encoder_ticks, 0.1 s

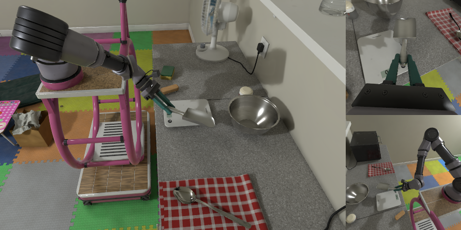R joints -18 62 58 142 50 -77 146, 429 386 90, 35 67 -66, 88 -47 0, 22. Camera 1140 337 762, -71 6 -70, 8 100 0
1839,2750,2710,3661,2622,1167,3711,22

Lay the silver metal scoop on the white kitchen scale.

1742,2756,2716,3676,2714,1061,3806,0
